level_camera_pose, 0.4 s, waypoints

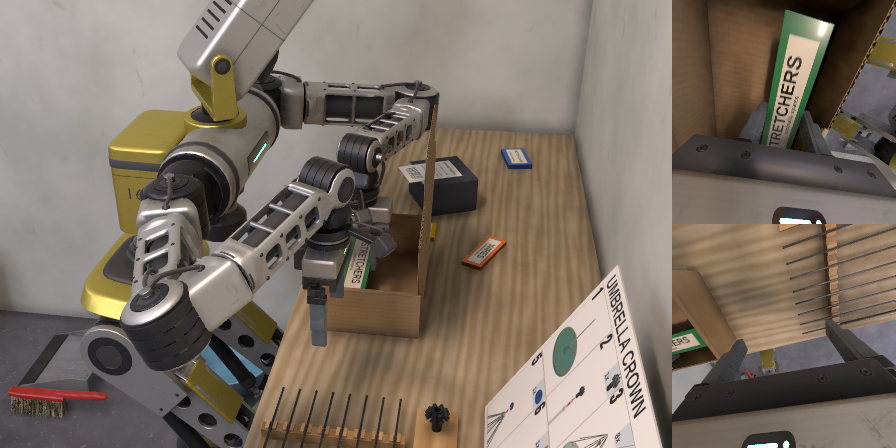R -17 716 1012, 0 100 0, -20 0 -98, 110. L 33 800 1287, 0 100 0, -99 0 16, 44. Base. Camera 858, 0 49 87, 100 1 0
R496679503500600500480500402110 L508700572500600500401500516044 B500500500

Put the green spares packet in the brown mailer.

L508710572500600500401500516036
